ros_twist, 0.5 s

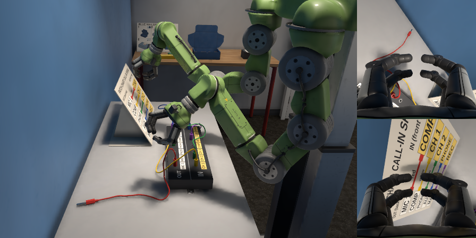R 551 -433 258, 46 -21 -87, -87 -31 -38, 15, tips 18 -16 130, 18 16 131, -18 16 130, -18 -16 131. L 482 55 201, 74 13 -66, 57 -63 53, 15, tips 18 16 130, 18 -16 131, -18 -16 130, -18 16 130. Base. Camera 452 921 678, -6 -90 -43, -100 5 3

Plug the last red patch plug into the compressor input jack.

right_twist: {linear: {x: 0.000, y: 0.000, z: 0.000}, angular: {x: 0.00, y: 0.00, z: 0.00}}
right_gripper: {position: 0.015}
right_thumb: {thumb_x: 0.000, thumb_y: 0.000, thumb_z: 0.000}
right_index: {index_x: 0.000, index_y: 0.000, index_z: 0.000}
right_middle: {middle_x: 0.000, middle_y: 0.000, middle_z: 0.000}
right_ring: {ring_x: 0.000, ring_y: 0.000, ring_z: 0.000}
left_twist: {linear: {x: 0.080, y: 0.053, z: -0.005}, angular: {x: -0.75, y: 0.22, z: 0.73}}
left_gripper: {position: 0.015}
left_thumb: {thumb_x: 0.000, thumb_y: 0.000, thumb_z: 0.000}
left_index: {index_x: 0.000, index_y: 0.000, index_z: 0.000}
left_middle: {middle_x: 0.000, middle_y: 0.000, middle_z: 0.000}
left_ring: {ring_x: 0.000, ring_y: 0.000, ring_z: 0.000}
cmd_vel: {linear: {x: 0.000, y: 0.000}, angular: {z: 0.000}}
